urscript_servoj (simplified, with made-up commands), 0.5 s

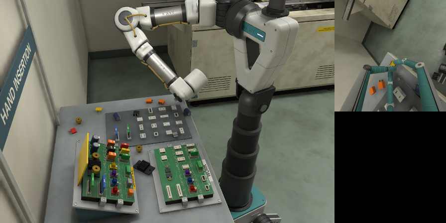R joints 88 30 -140 133 -104 94 -146, 142 -323 37, -19 -68 -71, 19 68 -71, 21, tips 0 15 189, 15 9 199, -15 9 200. Torso joints 435. Base. Camera 758 748 892, -35 -71 -61, -89 45 -1
servoj([1.5275, 0.5299, -2.4425, 2.3218, -1.8089, 1.6321, -2.5396])
rq_move(225)
set_thumb([0.000, 0.015, 0.189])
set_index([0.015, 0.009, 0.199])
set_middle([-0.015, 0.009, 0.200])
set_torso([0.435])
set_base([0.000, 0.000, 0.0000])

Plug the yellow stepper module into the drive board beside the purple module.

servoj([1.4648, 0.5624, -2.4411, 2.2893, -1.8861, 1.6509, -2.5711])
set_thumb([0.000, 0.015, 0.190])
set_index([0.015, 0.009, 0.200])
set_middle([-0.015, 0.008, 0.200])
set_torso([0.434])
